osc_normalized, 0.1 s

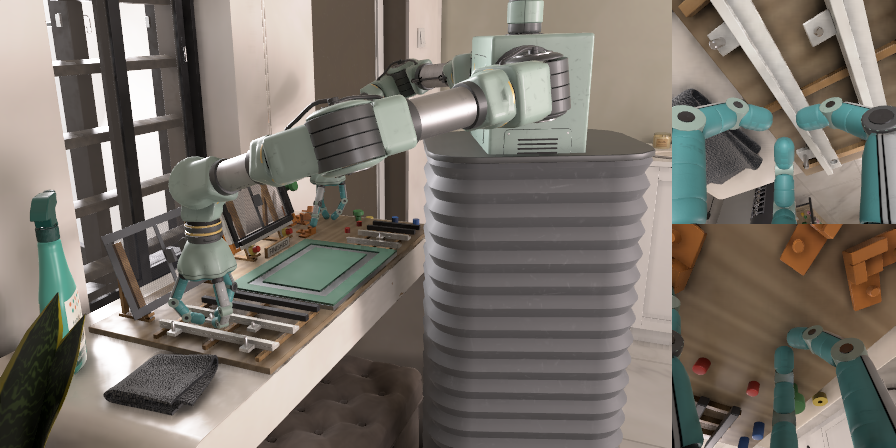R 448 -400 36, -1 0 -100, -33 -94 0, 64, tips 0 -97 140, 10 6 147, -10 6 147. L 578 317 51, 0 0 -100, -36 -93 0, 23, tips 0 20 133, 17 -10 132, -17 -10 132. Base. Camera 277 1267 504, 9 -96 -28, -100 -8 -3

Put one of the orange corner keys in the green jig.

[-0.003, -0.001, -0.002, 0.000, 0.000, 0.000, 0.10, 0.000, 0.000, 0.000, 0.000, 0.000, 0.000, 0.000, 0.000, 0.000, 0.000, 0.000, 0.000, 0.000, 0.000, 0.000, 0.67, 0.000, 0.000, 0.000, 0.000, 0.000, 0.000, 0.000, 0.000, 0.000, 0.000, 0.000, 0.000]
